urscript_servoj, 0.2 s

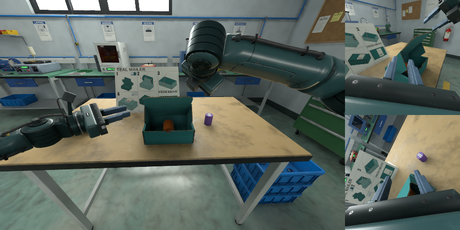R joints 113 29 -81 109 59 -105 124, 521 -120 1103, 79 -23 -57, -55 -66 -51, 57. L joints 85 75 -87 121 -6 8 81, 496 154 1023, 59 -81 -3, -79 -57 -23, 26. Torso joints 267. Base. Head -3 30. Camera 120 -4 1220, 87 -4 -50, -4 -100 0
servoj([1.9644, 0.5040, -1.4154, 1.8976, 1.0257, -1.8281, 2.1668]) # right
rq_move(124) # right
servoj([1.4876, 1.3058, -1.5233, 2.1051, -0.1129, 0.1423, 1.4097]) # left
rq_move(195) # left
set_torso([0.267])
set_base([0.000, 0.000, 0.0000])
set_head([-0.0440, 0.5223])

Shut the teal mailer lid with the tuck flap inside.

servoj([2.0356, 0.3744, -1.4349, 1.5819, 1.2652, -1.8038, 2.2810]) # right
rq_move(117) # right
servoj([1.4810, 1.1892, -1.4362, 1.8491, -0.1537, 0.5389, 1.2828]) # left
rq_move(186) # left
set_base([0.000, 0.000, 0.0001])
set_head([-0.0458, 0.5225])
